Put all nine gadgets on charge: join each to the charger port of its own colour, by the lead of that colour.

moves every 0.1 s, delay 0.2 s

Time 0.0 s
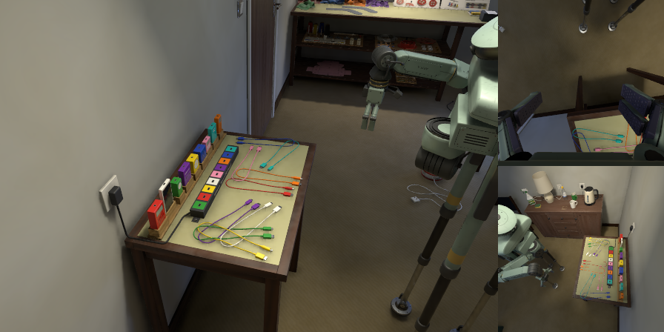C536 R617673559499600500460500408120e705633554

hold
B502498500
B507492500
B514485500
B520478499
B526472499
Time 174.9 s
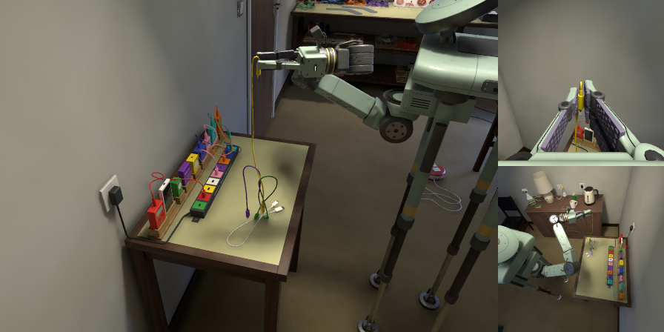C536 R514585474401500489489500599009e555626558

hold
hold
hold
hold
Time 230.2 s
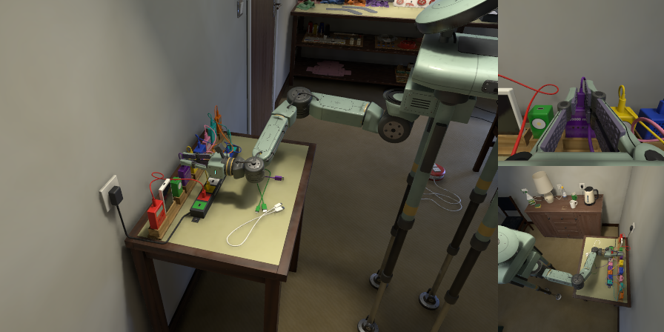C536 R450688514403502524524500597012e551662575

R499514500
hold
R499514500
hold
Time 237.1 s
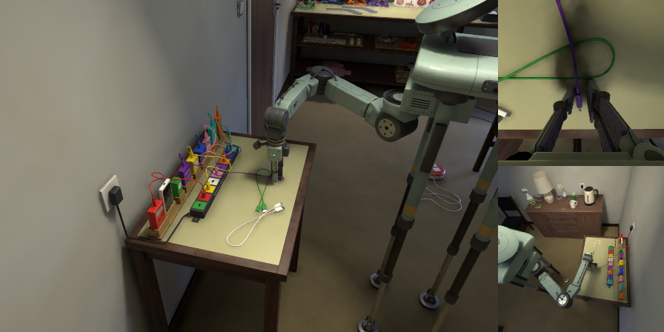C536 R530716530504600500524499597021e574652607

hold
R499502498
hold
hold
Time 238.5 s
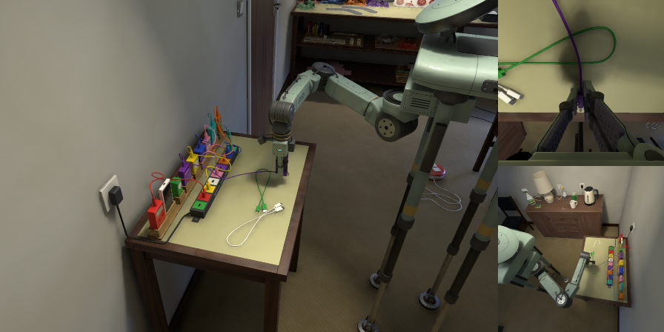C536 R535708526503600499524500597008e574648607

R501514499
R500507499
hold
hold
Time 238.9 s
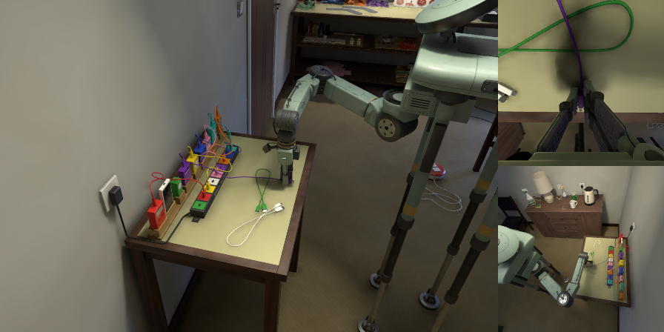C536 R538715523504600499523500597008e573651606

hold
R500500501500500500510
hold
R500500500
hold
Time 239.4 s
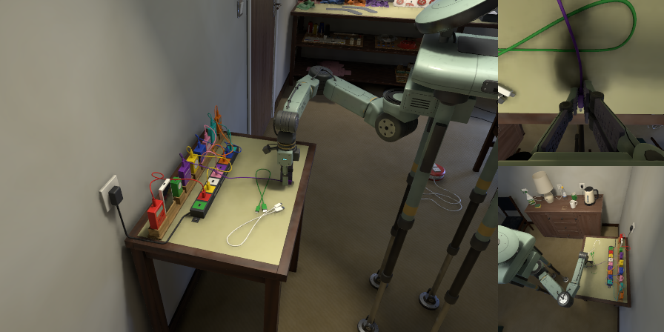C536 R539715523504600499523500597008e573652606

hold
hold
R500495500500500500526
R500485500
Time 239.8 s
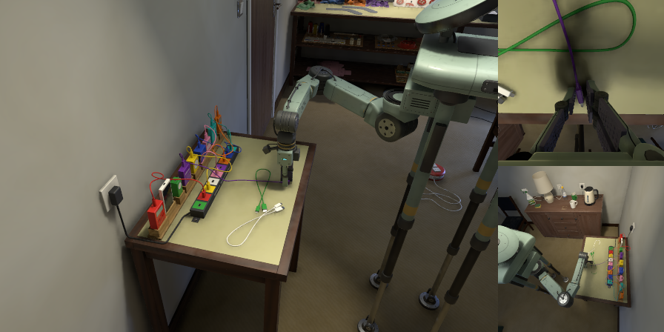C536 R539715523504600499523500597018e573652606

R499479500e502487499
R497480501
R496484501
R495489501
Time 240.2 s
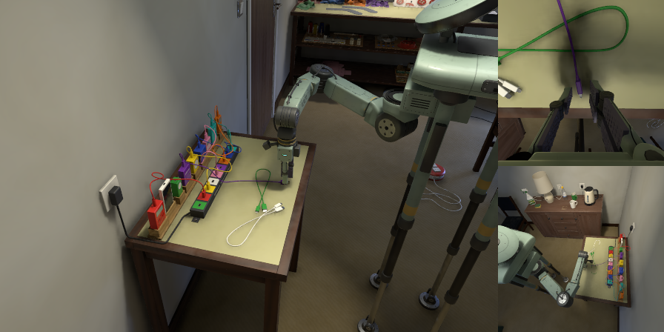C536 R538710523504600499523500597034e573649606

R496494501
hold
hold
hold
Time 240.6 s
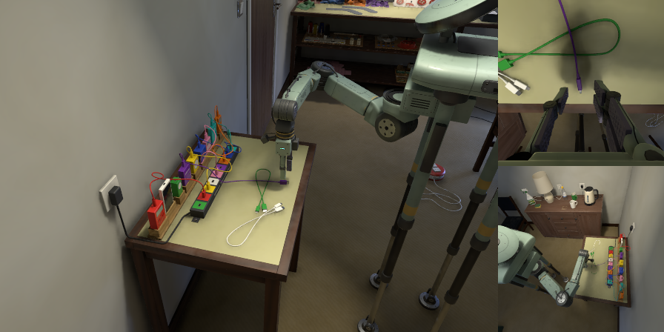C536 R537705524504600499523500597044e573646605

R495508499500496500474
R490517499500492500500
R490522500500491500500e494511497
R493521500500492500500e496508498
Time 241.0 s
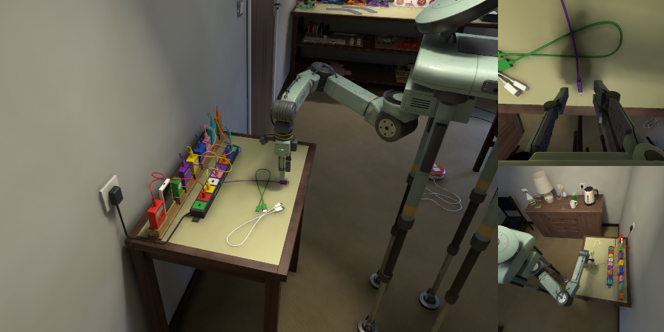C536 R535707524504600499519500598040e573647605

R497517500
R499512500500499501500
R500506500
hold
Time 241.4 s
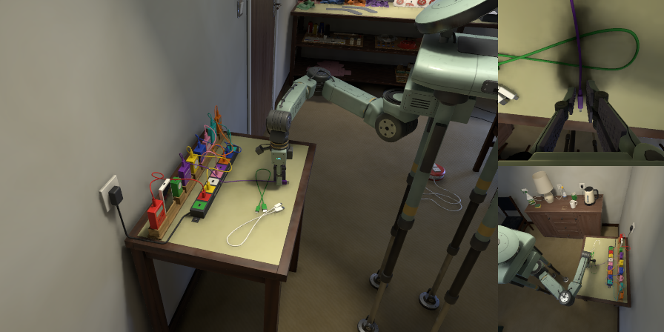C536 R533715524505600500510500599018e571652604

hold
R500503500500500499482
hold
hold
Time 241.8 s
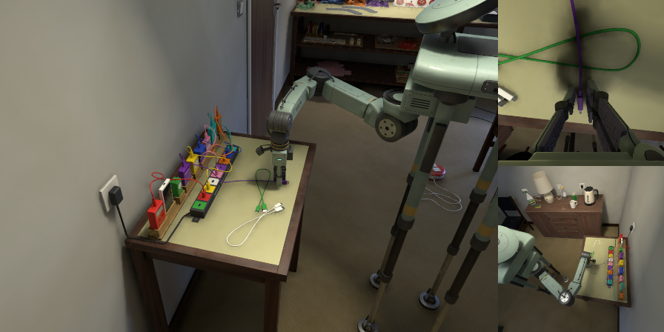C536 R533716524504600500510500599018e571652604

hold
hold
hold
hold
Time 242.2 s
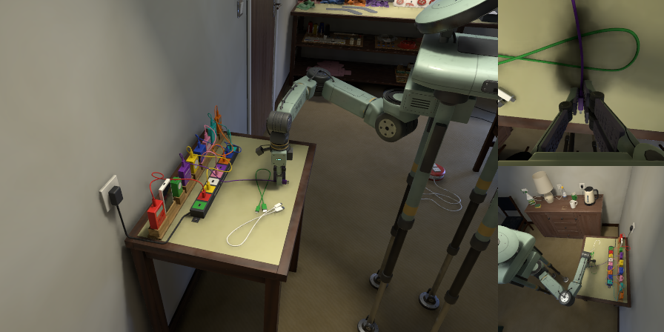C536 R533716524504600500510499599008e570652604

hold
R500502499499500500526
hold
R500502499
hold
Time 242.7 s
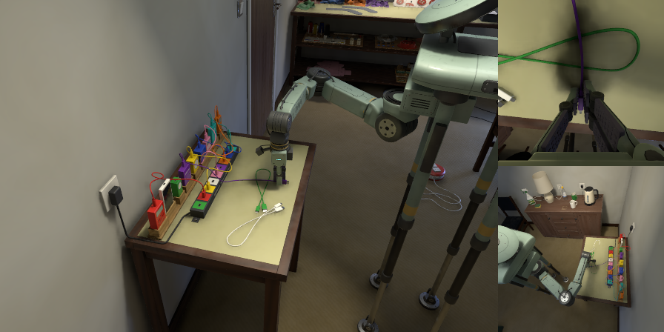C536 R533716524504600500510500599009e571652604

hold
hold
R503500502
R507496504
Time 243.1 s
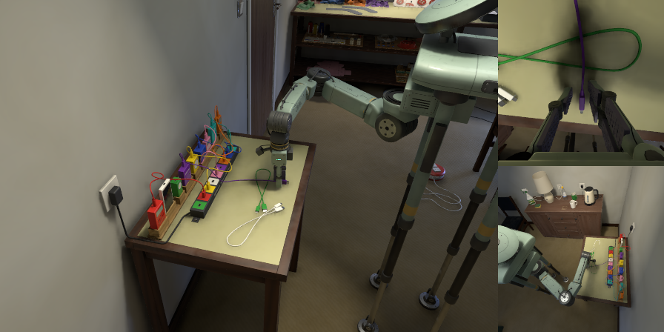C536 R532716523504600499510500600032e571652604

R509493505
R508493506
R506495506
R503496507
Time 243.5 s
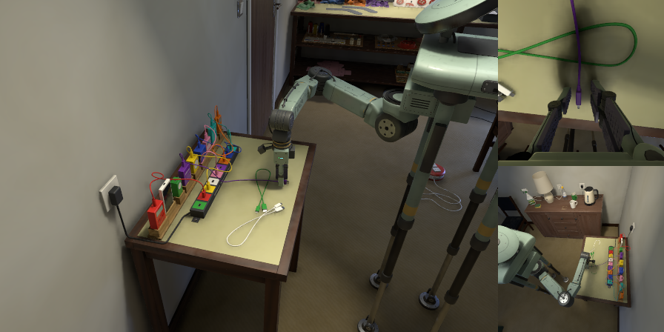C536 R535714525504600499510500599034e572652606

R501497508
R501498509
R501501509
R501503510
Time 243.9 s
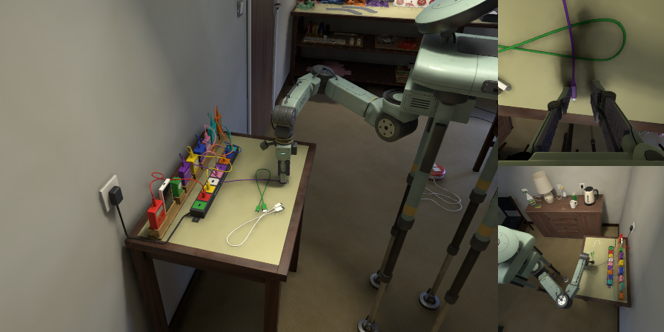C536 R536712528504600499510500599034e575651608

R500498507500500500510e505496503
R497487501500501500500e500491498
R492482495e494490493
R488485491500501500500e489490488
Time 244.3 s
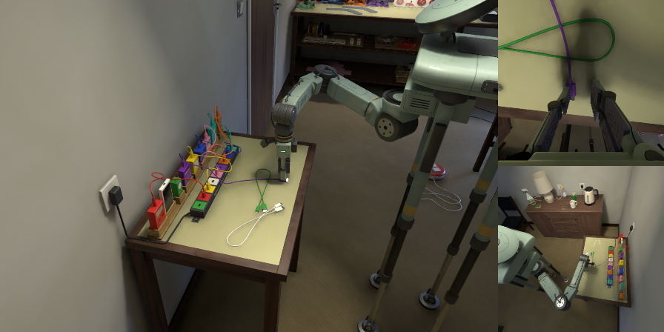C536 R537712532504600499510500599034e578651611

R487489491e489494489
R491493493500501500500
R495496496
hold
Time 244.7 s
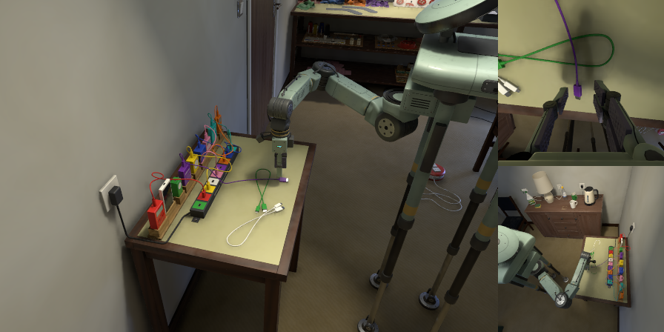C536 R532705529504600499512500599044e575647607

hold
hold
hold
hold
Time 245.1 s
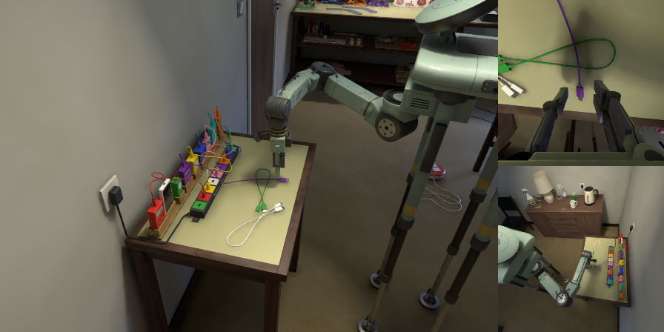C536 R531704528504600499512500599044e574647606

hold
hold
hold
hold
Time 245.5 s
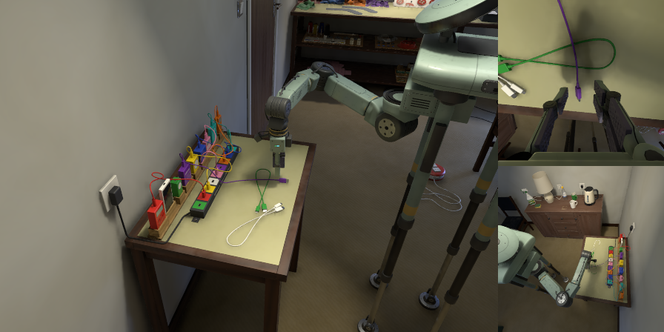C536 R531704528504600499512500599044e574647606

hold
hold
R502507496500497500479
R504514493500494500500
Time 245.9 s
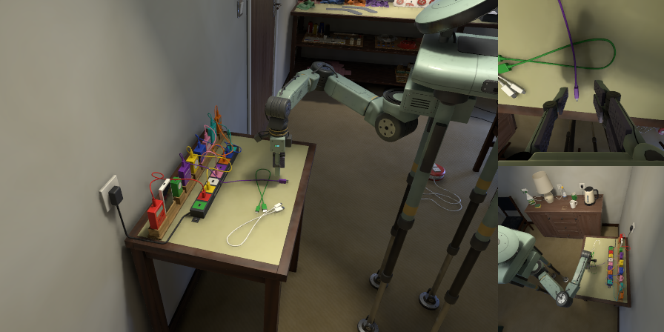C536 R531704528504600499512500599044e574647606

R504517493500494500500
R502515496500495500500
R501511498
R500508499
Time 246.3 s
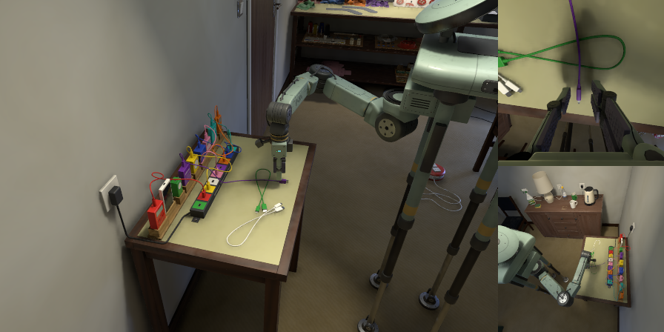C536 R532709526504600500506500600031e572650605

R500504497e498497497
R500500495e497496496
R499498494
R499497493
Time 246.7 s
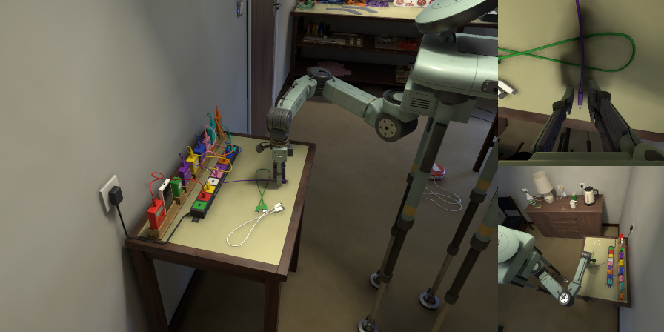C536 R533713524505600500503500600023e571652605

R500498492
R500500491
R499502491
R499503492
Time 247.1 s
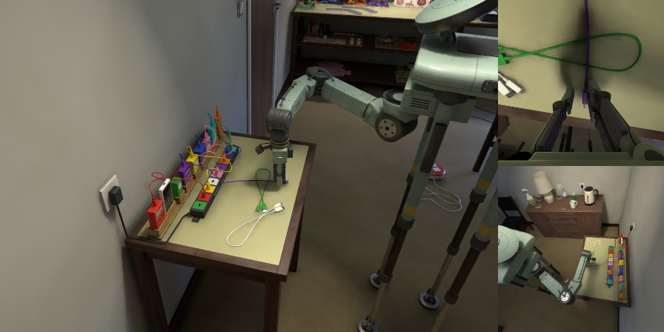C536 R532712521505600500503500600023e569651602

hold
R500501499
hold
hold
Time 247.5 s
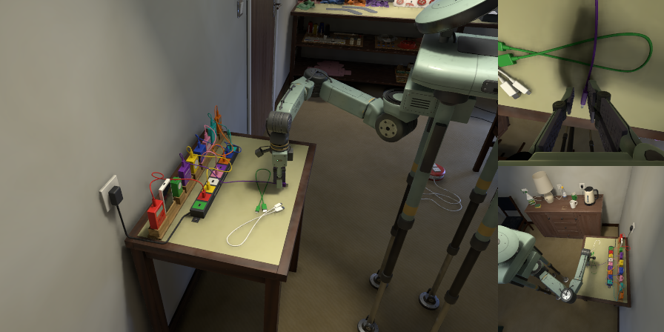C536 R532713518505600500503500600023e567652600

R503500504500504500503
R506500508500508500500
R506500509500506500500
R506500507
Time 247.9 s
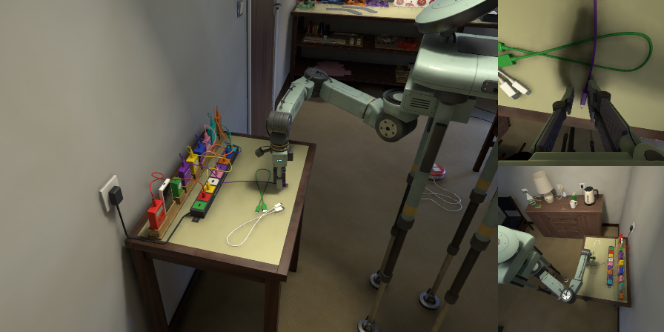C536 R533713519504600500506500600023e568652601

R504498507e507495506
R502496507
R501497508
R501500509
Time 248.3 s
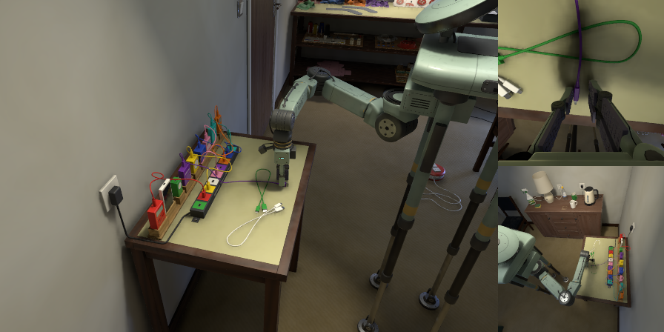C536 R535713522504600499511500599026e571651604

R500502509
R498503508
R495503506
R493502504
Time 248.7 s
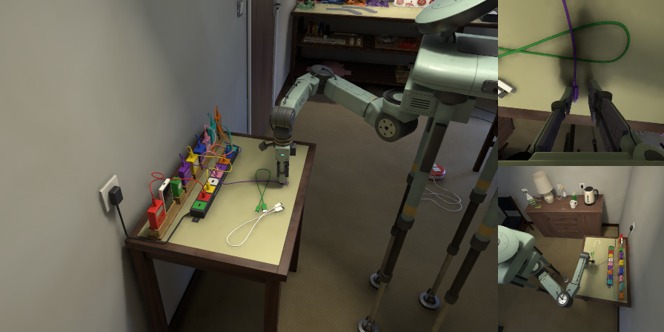C536 R535712526504600499511500599026e574651607

hold
hold
R500500500
hold
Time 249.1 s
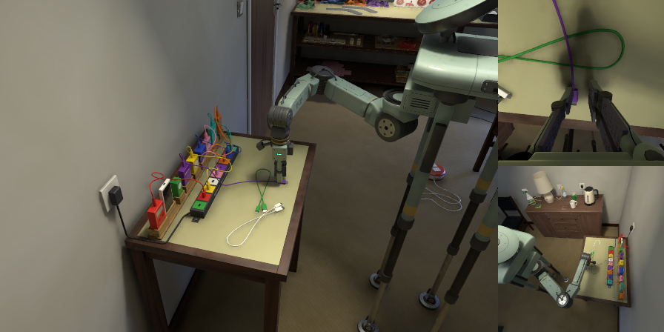C536 R533713528505600499511500599026e574652607

hold
R499500495
R497500489
R497504490
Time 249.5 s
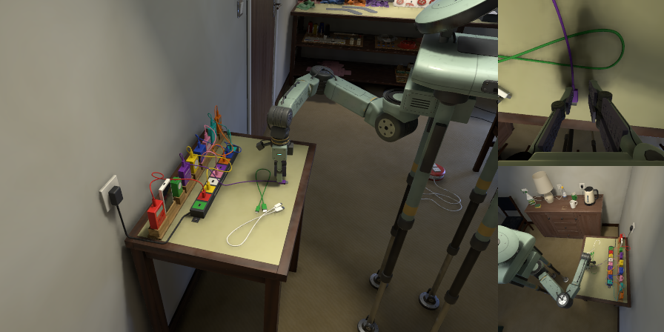C536 R533713528504600499511500599026e574652607

R499510496
R500509500
R500504500
R500503500500501500474
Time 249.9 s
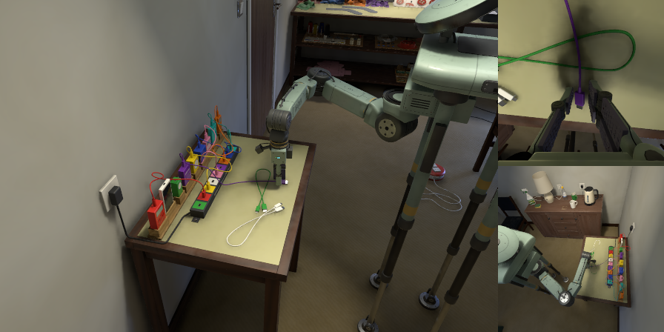C536 R532715525505600500511500599026e571653605

hold
hold
hold
hold
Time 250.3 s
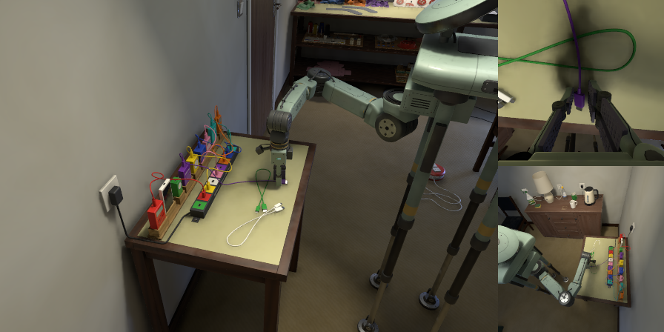C536 R532716525504600500512499599022e571653605

hold
hold
hold
R499493499499499502500e502493500
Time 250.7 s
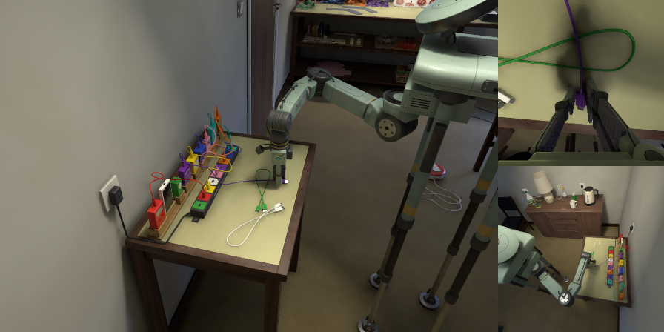C536 R532716525504600500512499599017e571653605

R498484499499498506500
R496476502499498511500
R493475504500498515500
R488477506500497517500
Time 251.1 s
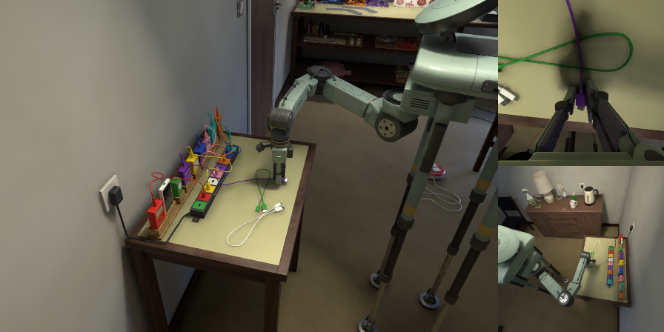C536 R532712525500600499511501599017e572650605

R485481508499497517500e518491512
R482484510499497518500e519495513
R481487510500497518500e518499513
R481489510500497518500e518504514
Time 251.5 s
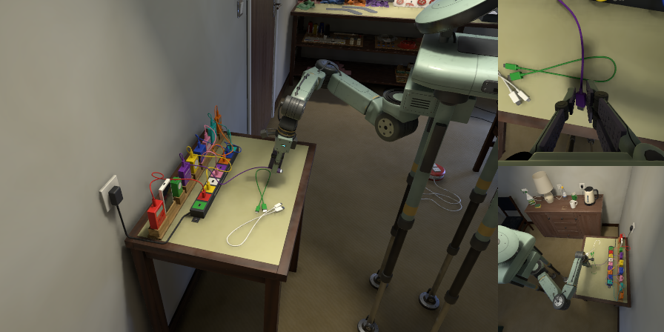C536 R527702527476597498506504600017e579646610

R481490510499497518500e518504512
R481491510499497518500
R482491510500496518500
R482490510500496518500
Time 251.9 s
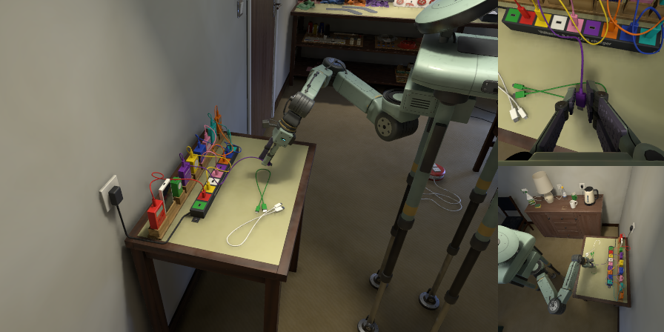C536 R518697531450587495500506600017e587646616

R481490510499497518500
R482491510499497518500
R482491511499497518500
R481491510499497518500
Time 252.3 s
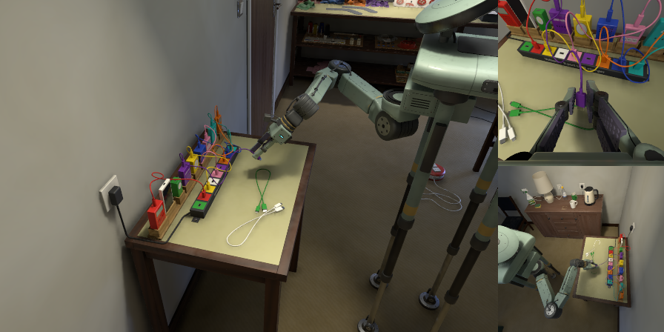C536 R510693536429570491493506600017e594652621

R480493509500497518500
R478497508500497519500
R477501506499497519500
R478506503499497518500
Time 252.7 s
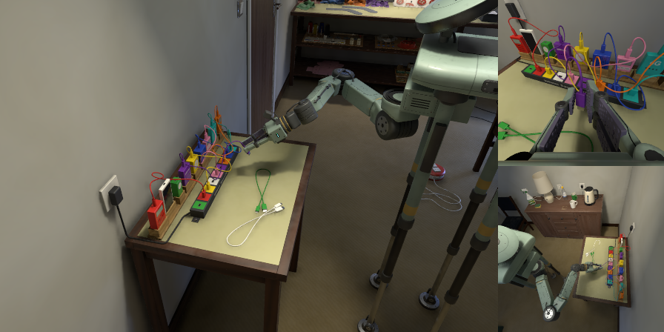C536 R501689540414549486487505599017e601662625

R479510499499497518500
R479513498500497518500
R480515497500497516500
R481516496500498512500
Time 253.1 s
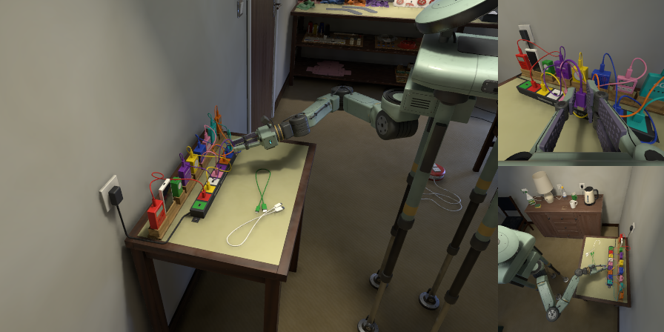C536 R492691541405523481481502598017e604683624

R483516496500499507500
R486513497500500503500
R489509498
R493506499
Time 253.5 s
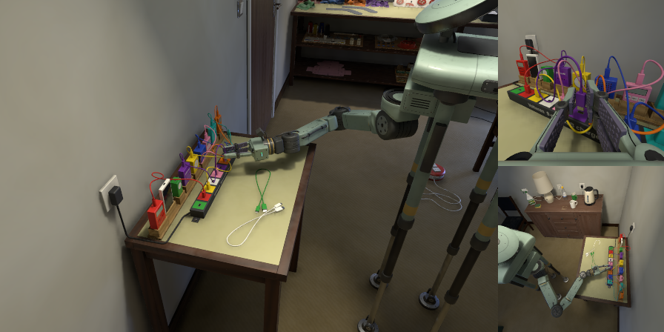C536 R483698539403505478478499597017e604703618

R496504500
R497502500
R498501499
hold
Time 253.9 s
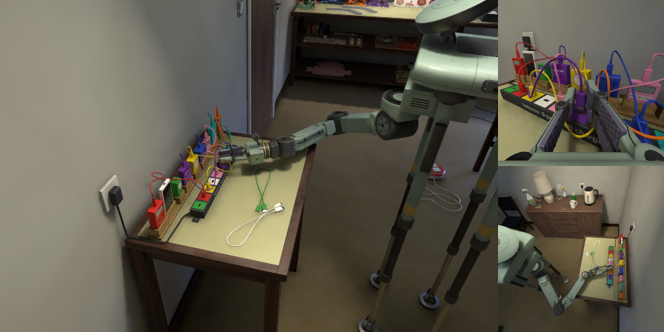C536 R479701538403505478478499598017e603706615

hold
hold
R500503500
R499505499
R499506499
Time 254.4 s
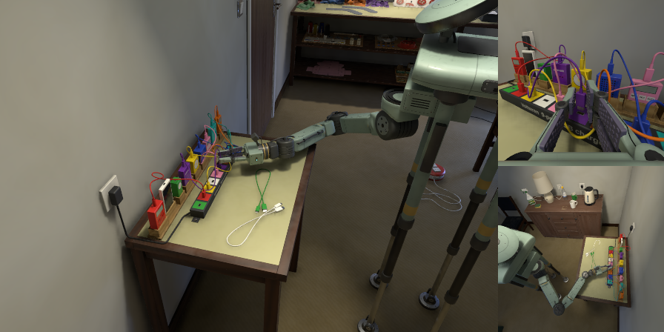C536 R479701538403505478478499598017e602706615

R500506500
R500506500
R500506500
R500507500
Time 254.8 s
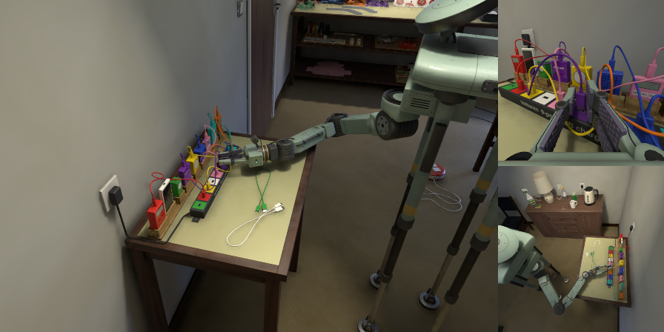C536 R479704538403505478478499598017e603708614

R500508500
hold
hold
hold
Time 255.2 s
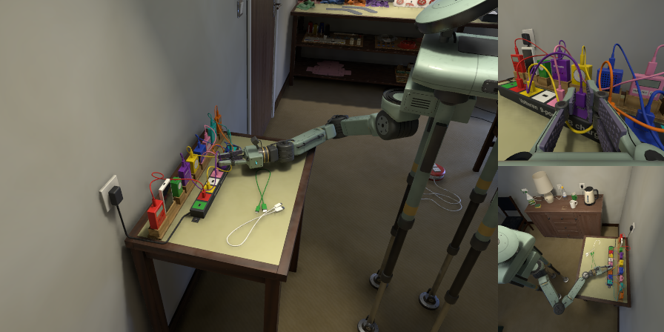C536 R479705538402503478478498598017e604710613

R500510499
R500513499
R500516500
R499502501500500500500
hold
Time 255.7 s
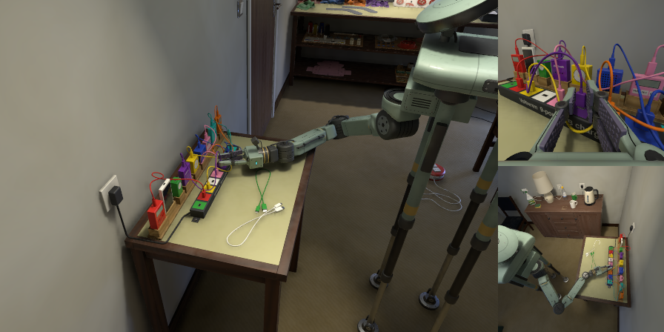C536 R479705538403503478478498597017e604710613

R499502501500500499500
hold
hold
R499502501500500500500
Re497490504
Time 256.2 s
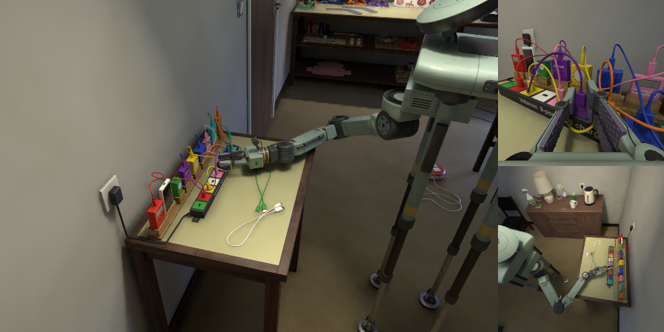C536 R479705538403503478478498597017e604710613

Re492477510
Re488469512
Re487466511
Re486464509
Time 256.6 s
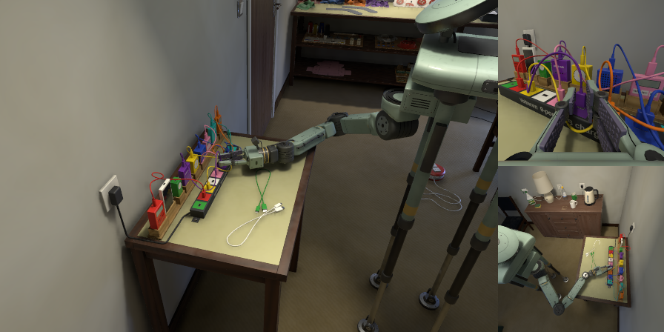C536 R479705538403502478478498597017e602706615

Re486463507
Re484462504
Re484462502
Re486468500
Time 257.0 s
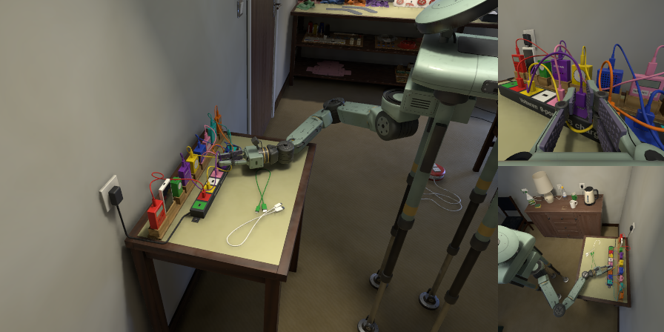C536 R479705538403502478477498597017e597690619

hold
hold
R498508501500501498500
R498514501500501497500
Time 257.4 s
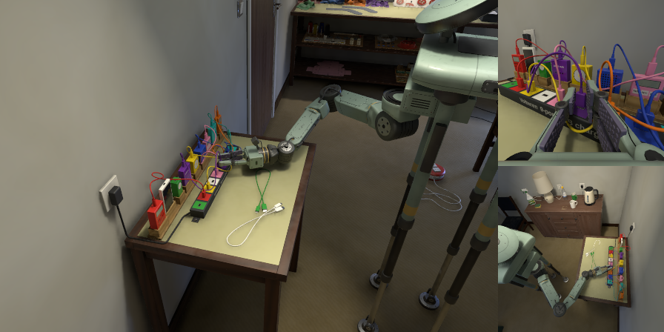C536 R479705538403502478477498597017e592678620

R498517501
R498516501
hold
R498516501
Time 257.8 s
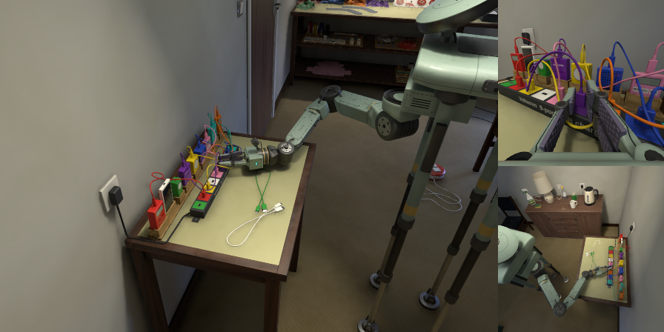C536 R479706538402502478478498598017e591679620

hold
hold
R498511501
R498507501
R499504501
